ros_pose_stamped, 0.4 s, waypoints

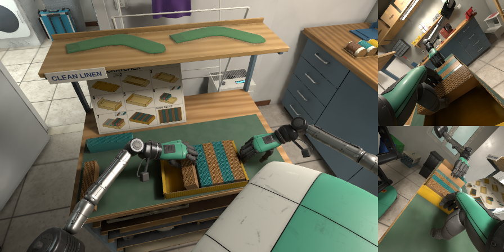R 440 -285 908, 4 20 -98, 14 97 20, 64, tips 15 7 125, 21 86 125, 4 86 125, -13 87 122, -28 89 109. L 478 -16 946, 1 -42 -91, 17 90 -41, 37, tips 15 -18 125, 20 -70 125, 4 -70 126, -12 -71 122, -28 -67 109. Base. Camera 59 113 1643, 64 -20 -74, -30 -95 1
right_pose: {position: {x: 0.4395, y: -0.2848, z: 0.9075}, orientation: {x: 0.071, y: 0.992, z: 0.101, w: 0.013}}
right_gripper: {position: 0.0640}
right_thumb: {thumb_x: 0.0152, thumb_y: 0.0073, thumb_z: 0.1246}
right_index: {index_x: 0.0213, index_y: 0.0862, index_z: 0.1253}
right_middle: {middle_x: 0.0038, middle_y: 0.0863, middle_z: 0.1250}
right_ring: {ring_x: -0.0125, ring_y: 0.0869, ring_z: 0.1219}
right_little: {little_x: -0.0275, little_y: 0.0888, little_z: 0.1093}
left_pose: {position: {x: 0.4784, y: -0.0162, z: 0.9463}, orientation: {x: 0.080, y: 0.973, z: -0.214, w: 0.024}}
left_gripper: {position: 0.0373}
left_thumb: {thumb_x: 0.0148, thumb_y: -0.0181, thumb_z: 0.1246}
left_index: {index_x: 0.0204, index_y: -0.0704, index_z: 0.1254}
left_middle: {middle_x: 0.0036, middle_y: -0.0704, middle_z: 0.1257}
left_ring: {ring_x: -0.0124, ring_y: -0.0710, ring_z: 0.1218}
left_little: {little_x: -0.0280, little_y: -0.0667, little_z: 0.1095}
base: {forward: 0.0000, left: 0.0000, turn_left: 0.000}

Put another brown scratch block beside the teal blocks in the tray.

right_pose: {position: {x: 0.4398, y: -0.2850, z: 0.9073}, orientation: {x: 0.071, y: 0.992, z: 0.101, w: 0.013}}
right_gripper: {position: 0.0641}
right_thumb: {thumb_x: 0.0152, thumb_y: 0.0074, thumb_z: 0.1246}
right_index: {index_x: 0.0212, index_y: 0.0864, index_z: 0.1253}
right_middle: {middle_x: 0.0038, middle_y: 0.0865, middle_z: 0.1250}
right_ring: {ring_x: -0.0125, ring_y: 0.0870, ring_z: 0.1219}
right_little: {little_x: -0.0273, little_y: 0.0882, little_z: 0.1092}
left_pose: {position: {x: 0.4800, y: -0.0224, z: 0.9222}, orientation: {x: 0.078, y: 0.974, z: -0.213, w: 0.018}}
left_gripper: {position: 0.0225}
left_thumb: {thumb_x: 0.0139, thumb_y: -0.0341, thumb_z: 0.1216}
left_index: {index_x: 0.0202, index_y: -0.0618, index_z: 0.1236}
left_middle: {middle_x: 0.0039, middle_y: -0.0650, middle_z: 0.1243}
left_ring: {ring_x: -0.0122, ring_y: -0.0693, ring_z: 0.1214}
left_little: {little_x: -0.0277, little_y: -0.0671, little_z: 0.1094}
